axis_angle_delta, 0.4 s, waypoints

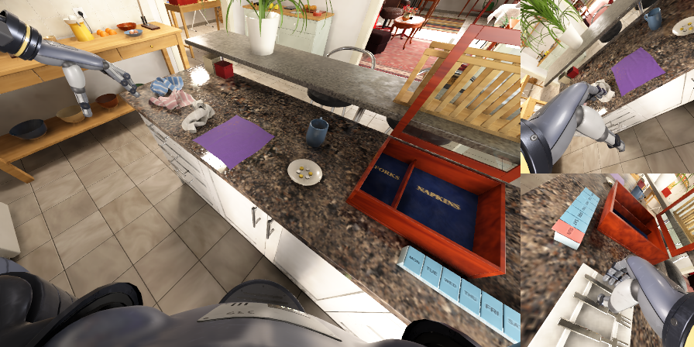R 171 -668 23, 0 0 -100, 74 68 1, 27, tips 15 26 124, 21 68 125, 4 68 126, -12 68 122, -28 71 109. L 500 420 254, 0 0 -100, -85 52 0, 96, tips 15 12 123, 21 -106 124, 4 -106 125, -13 -107 122, -28 -104 102. Base. Head 6 52. Camera 125 7 485, 62 6 -78, 10 -100 0

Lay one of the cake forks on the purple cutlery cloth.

right position: 0.0 0.0 -0.1; gripper: 1.8; thumb: 0.0 0.5 0.0; index: 0.0 -0.4 0.0; middle: 0.0 -0.6 -0.1; ring: 0.0 -0.5 0.0; little: 0.0 -0.5 0.0
left position: 0.0 0.0 0.0
base: 0.0 0.0 0.0
head: -0.1 0.0
